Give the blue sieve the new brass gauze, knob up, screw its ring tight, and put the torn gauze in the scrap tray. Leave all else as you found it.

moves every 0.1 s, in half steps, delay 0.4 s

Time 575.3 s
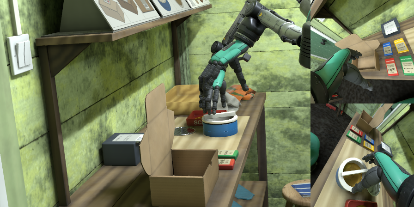C513 R548605702499600498472498404096t515490624i521604625m504604625r488605621l472603603e603497707 L542570598500600499599500514096t515512623i521394624m504394625r487393622l472396602e586534519

R500498500500484500500
hold
hold
R500506497
R501514496
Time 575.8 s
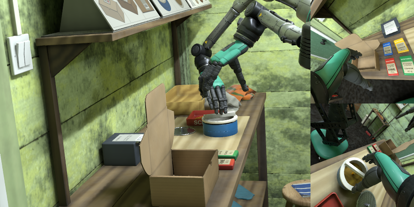C513 R548605702500600498524498403096t515490624i521604625m504604625r488605621l472603603e595503705 L542570597501600499599500514096t515512623i521394624m504394625r487393622l472396602e586534519

R503524494
R504528493
R503526494
R501518499500504500500
R500512500500524500500
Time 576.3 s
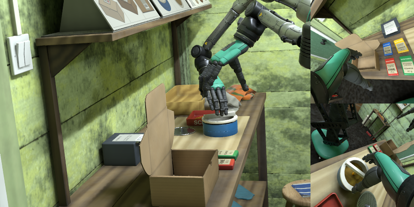C513 R548608702501600498524498403096t515490624i521604625m504604625r488605621l472603603e594504706 L542570597501600499599500514096t515512623i521394624m504394625r487393622l472396602e586534519

R500512500500552500500m499500501
R500514500500582500500
R501514501500602497500m498501501
R501514501500612497500t500502501m497502501e561468520
R500514500500614497500t500503501e565472518
